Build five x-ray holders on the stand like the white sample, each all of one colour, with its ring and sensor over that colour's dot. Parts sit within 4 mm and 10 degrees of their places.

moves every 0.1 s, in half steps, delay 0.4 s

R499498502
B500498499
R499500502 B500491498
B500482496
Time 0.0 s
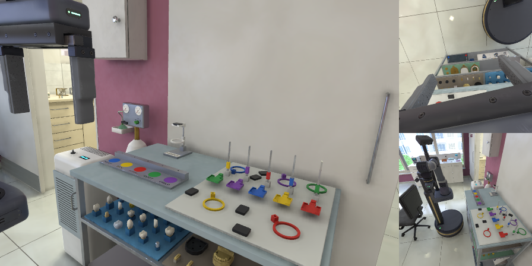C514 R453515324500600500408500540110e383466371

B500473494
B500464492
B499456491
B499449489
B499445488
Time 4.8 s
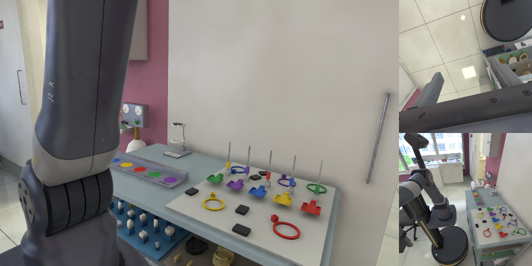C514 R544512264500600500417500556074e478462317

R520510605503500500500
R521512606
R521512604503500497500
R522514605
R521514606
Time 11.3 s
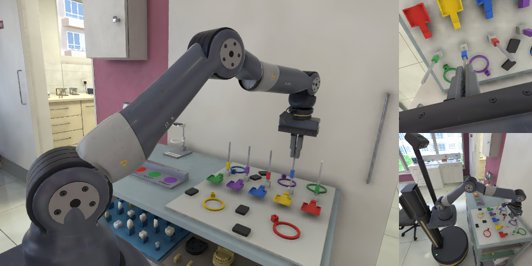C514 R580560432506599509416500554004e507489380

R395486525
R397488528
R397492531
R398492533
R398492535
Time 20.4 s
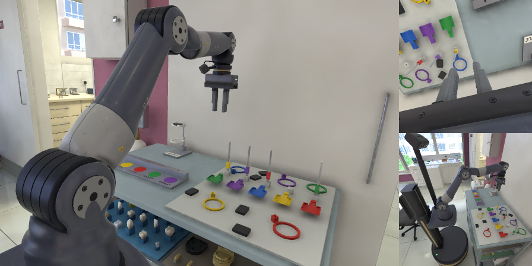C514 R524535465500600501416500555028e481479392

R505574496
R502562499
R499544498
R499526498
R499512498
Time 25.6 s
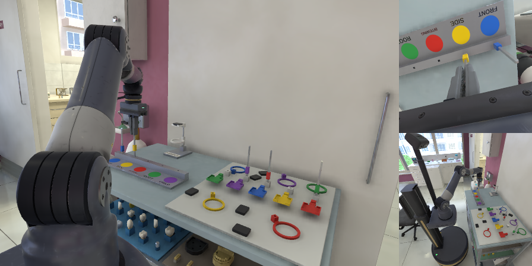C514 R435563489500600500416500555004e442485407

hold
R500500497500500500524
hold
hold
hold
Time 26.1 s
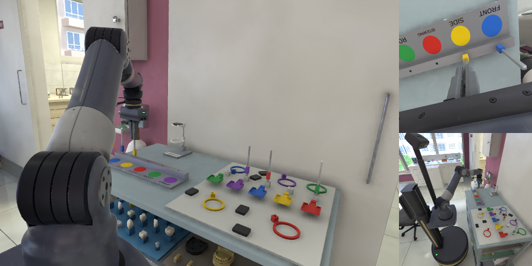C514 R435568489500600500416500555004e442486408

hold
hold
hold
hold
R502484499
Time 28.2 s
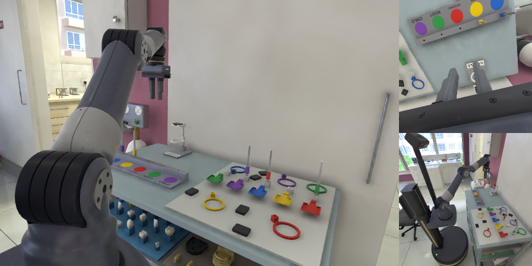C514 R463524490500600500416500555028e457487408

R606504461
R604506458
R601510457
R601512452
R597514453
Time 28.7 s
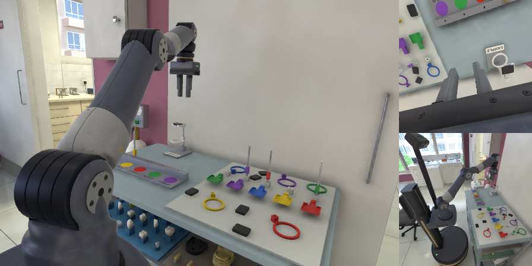C514 R489522484500600500416500555028e467486405

R597518450
R596522449
R593524446
R592528444
R589532444
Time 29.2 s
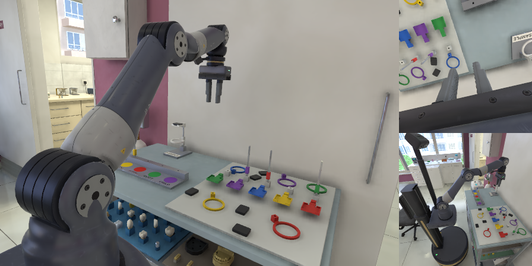C514 R520526471500600500416500555028e481484397

R586538444
R580544446
R576550447
R564558455
R549566462
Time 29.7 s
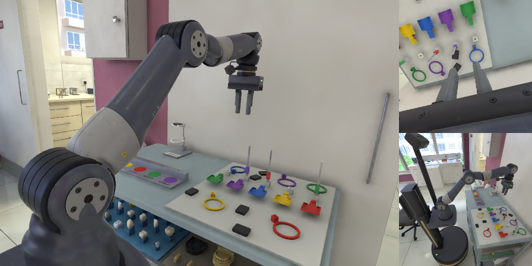C514 R545534456500600500416500555028e492485391

R533574474
R518576484
R508570491
R502556496
R499542498
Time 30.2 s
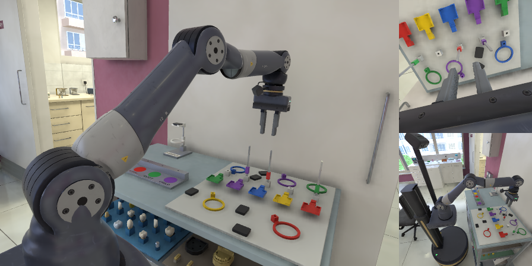C514 R563550444500600500416500555028e501488387

R499530498
R499514498
hold
hold
hold
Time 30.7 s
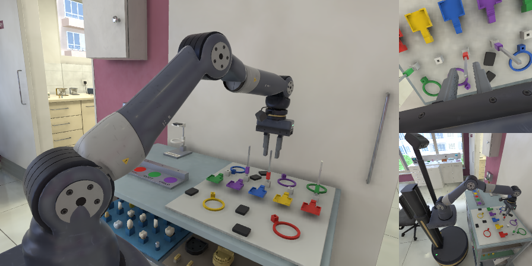C514 R564567443500600500416500555028e503491388

hold
hold
R497498500
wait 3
R499498498500500500472
hold
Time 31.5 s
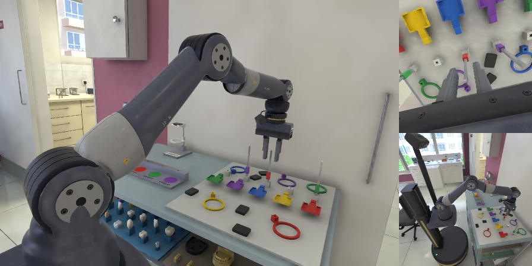C514 R564568443500600500416500555028e503491388

hold
hold
hold
hold
R499492498
R499478498
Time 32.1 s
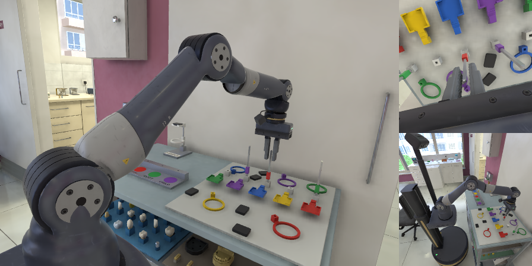C514 R564568443500600500416500555010e502491388

R499462498
R496450498
R479450500
R453456504
R427464508
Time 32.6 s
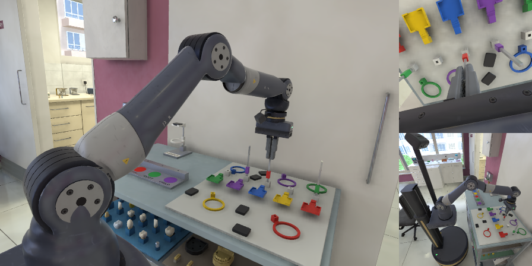C514 R564565443500600500416500555004e502490387

R407474515
R395480520
R393484524
R398488525
R396490527
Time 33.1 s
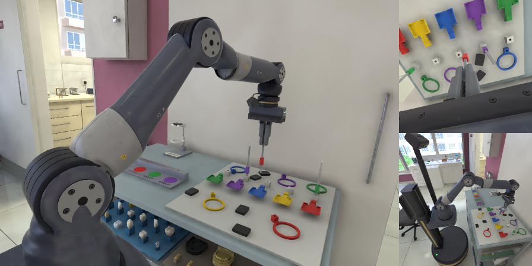C514 R555554444501600500416500555004e495483385

R396492530
R400492531
R398494533
R398494533
R397496534
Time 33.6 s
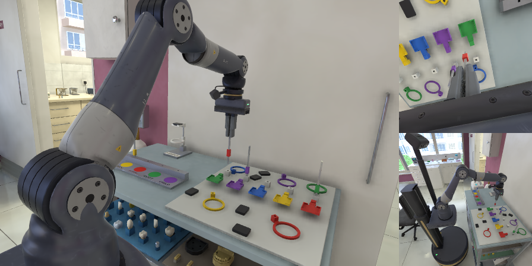C514 R524551452501600500416501555004e477472384

R400496534
R398498535
R398498535
R398500535
R400502537
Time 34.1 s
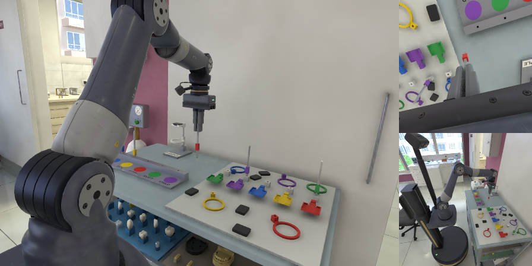C514 R496550462501600500416501555004e465470386

R404508536
R407512533
R422520526
R442528519
R468532509
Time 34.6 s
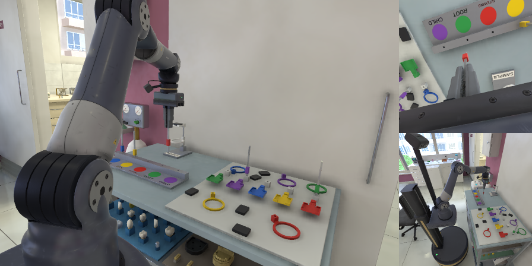C514 R470550472501600500416501555004e457471391

R489528502
R499518498
hold
hold
R502498496
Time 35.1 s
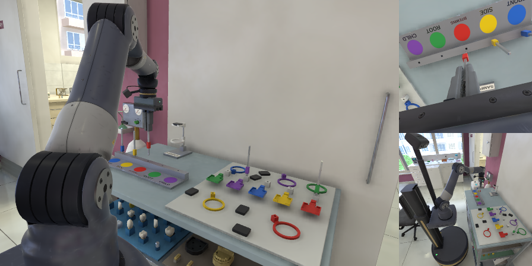C514 R452557479501600500416501555004e450476397

hold
hold
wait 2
R503498497
hold
hold
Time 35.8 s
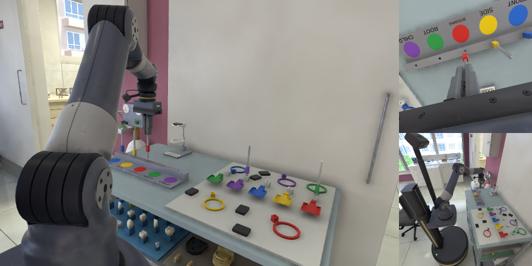C514 R452559479500600500416500555004e450476398

hold
R500502497
R500508497
R500512497
R500512497
R502518496
R502524496
R502524499
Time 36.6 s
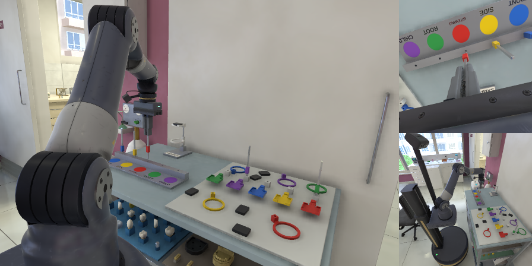C514 R452560479500600500416500555004e450477398

R500520497
R500512497
hold
hold
R502500496500500500524
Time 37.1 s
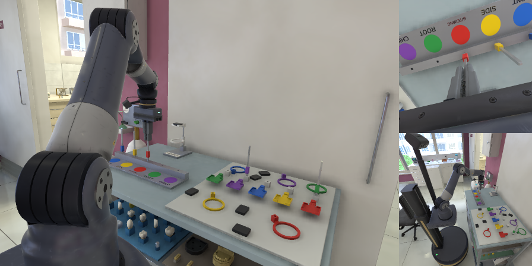C514 R452566479500600500416500555004e450478399

hold
hold
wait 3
R502498499
hold
hold
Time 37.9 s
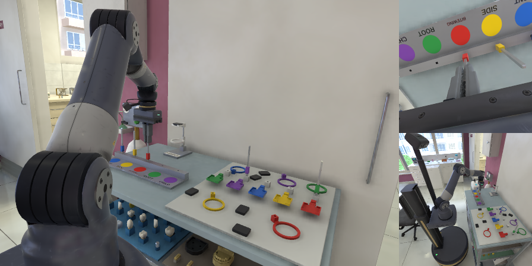C514 R452568479500600500416500555009e450478400

hold
hold
hold
R500484497
R502466499
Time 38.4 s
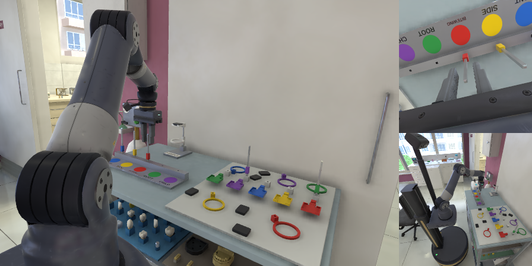C514 R452568479500600500416500555028e450478400

R504440499
R508418501
R518406506503500500500
R528402510
R539410511502500499500
R549420513502500499500
R564428513503500497500
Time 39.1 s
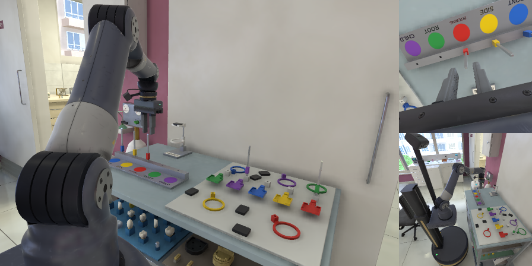C514 R453553479500600500416500555028e451475396

R577434513503500497500
R586446507503500497500
R593456504
R604466497503500497500
R608476491503500497500
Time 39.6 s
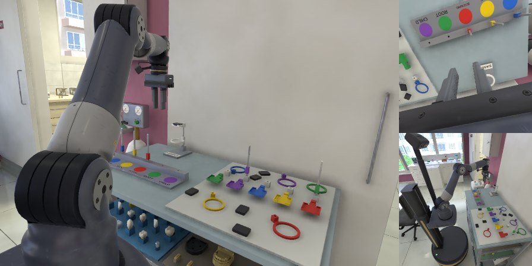C514 R467530483502600503416500555028e457477398

R610484484503500497500
R609492479503500497500
R608498472505500496500
R606504466505500496500
R603510460503500497500
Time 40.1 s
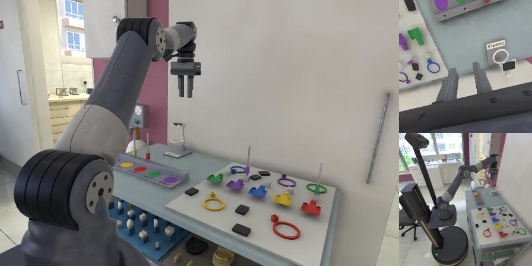C514 R491521483503600505416500555028e466482401

R605514459503500497500
R601518455505500496500
R597520450
R596522446503500497500
R596526446503500497500
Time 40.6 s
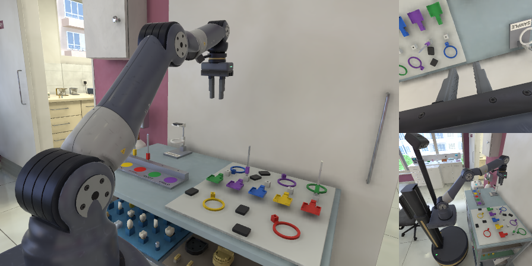C514 R524522475505599508416500555028e482484397

R593528443505500496500
R589530441
R587532438503502497500
R585536437503502497500
R583536434503500497500
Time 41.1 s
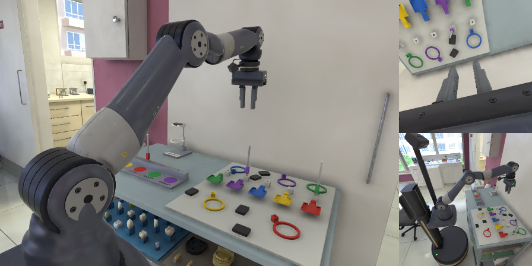C514 R548528462507599511416500555028e491484391

R578538435503500497500
R579542432503500497500
R574544433503500497500
R573550431503500497500
R566552435503500497500
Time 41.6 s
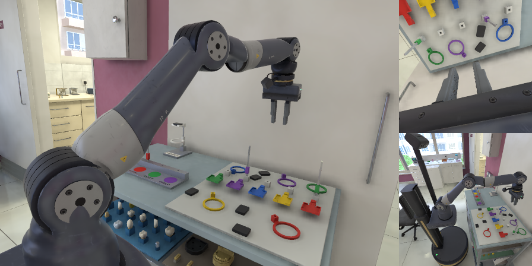C514 R572538446509599514416500555028e501486383

R552552444
R538552459
R519554479
R503554492
R496544498
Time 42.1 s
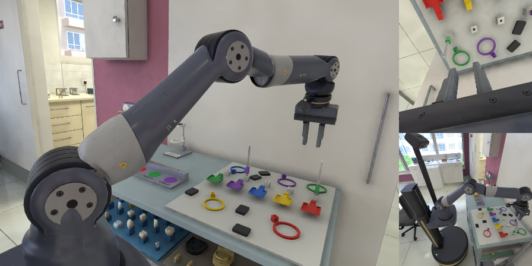C514 R592551427511598517416500555028e512492376

R497530500
R499514498
hold
hold
hold
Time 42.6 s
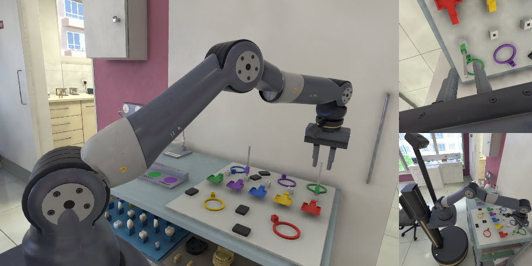C514 R598566422511598517416500555028e516495374

hold
hold
R497498500
R494498500
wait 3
R499498498500500500472
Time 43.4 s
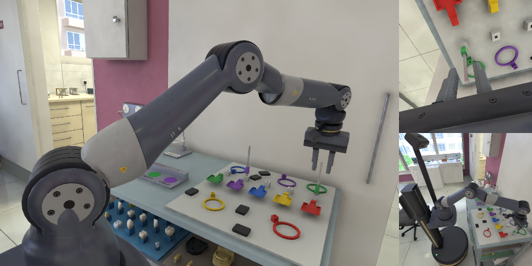C514 R598568422511598517416500555028e516496374

hold
hold
hold
hold
hold
R499490498
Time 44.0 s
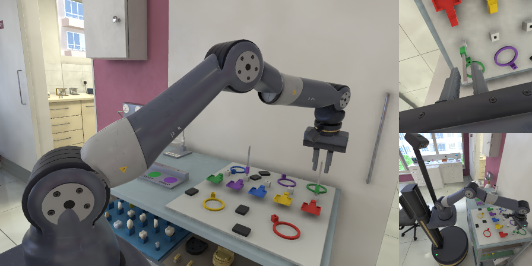C514 R597568422511598517416500555017e516495374

R499478498
R497462500
R494448500
R476448505
R448456516
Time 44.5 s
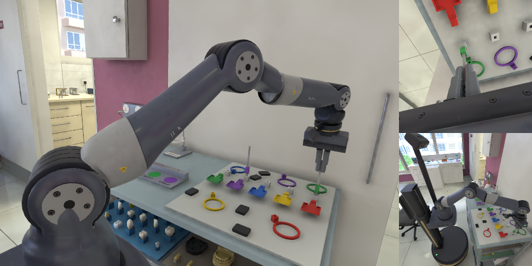C514 R597567422511598517416500555004e516495374

R420466527
R404476533
R395482535
R394484534
R393488535
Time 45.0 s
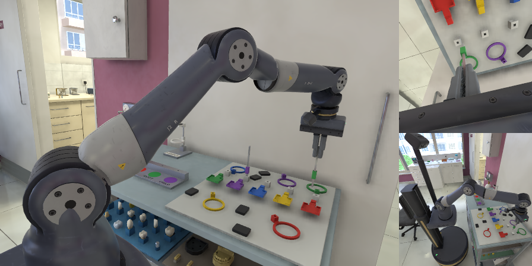C514 R592556424512598517416500555004e511489374

R391490536
R395492535
R395492535
R393494535
R393494535
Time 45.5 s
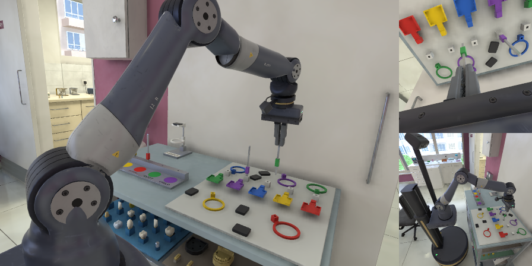C514 R564551434512598517416501555004e492474373

R392494538
R394496536
R397498534500500503500
R395498535
R395498535
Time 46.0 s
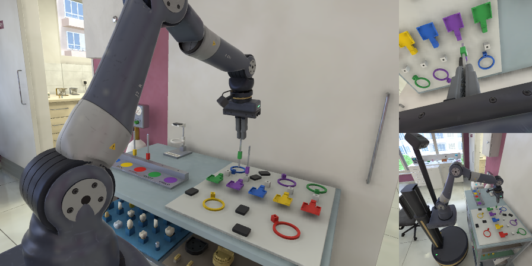C514 R532550446512598517416501555004e474465373

R395500535
R395502535
R394502536
R395506535
R400512534
